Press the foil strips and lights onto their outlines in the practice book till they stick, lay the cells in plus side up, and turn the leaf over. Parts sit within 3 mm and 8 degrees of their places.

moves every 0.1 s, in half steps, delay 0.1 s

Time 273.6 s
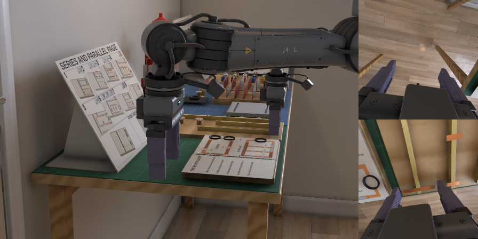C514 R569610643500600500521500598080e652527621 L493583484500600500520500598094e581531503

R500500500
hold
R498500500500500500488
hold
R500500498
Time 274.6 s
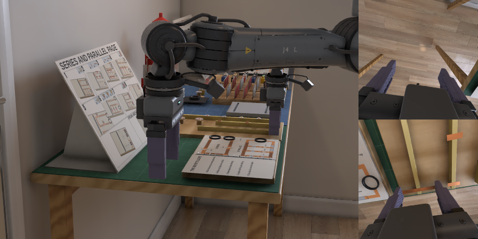C514 R568610643500600500521500598070e652527621 L493583484500600500520500598094e581531503

R500482498
R497478484
R493480466
R486486439
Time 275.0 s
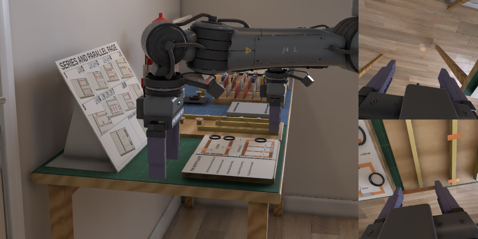C514 R568607640500600500521500598070e653527621 L493583484500600500520500598094e581531503

R483492415
R480496403
R482502403
R484506409
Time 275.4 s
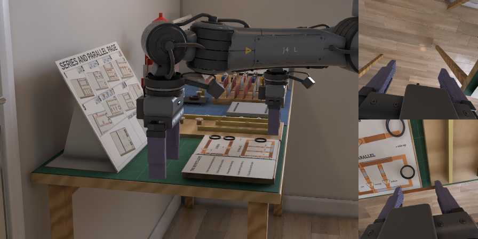C514 R564605621500600501521499598070e652527629 L493583484500600500520500598094e581531503

R485510419
R488516441
R491520464
R497520482
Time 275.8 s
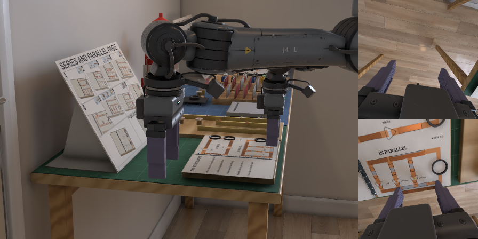C514 R561608606500600501521499598070e645529633 L493583484500600500520500598094e581531503

R498516494
R500508500
hold
hold
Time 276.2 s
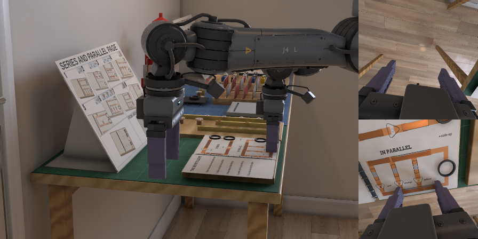C514 R561611605500600500521500598070e643530632 L493583484500600500520500598094e581531503

R500500500500500500506
hold
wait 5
R500498500
R497496484498500500500
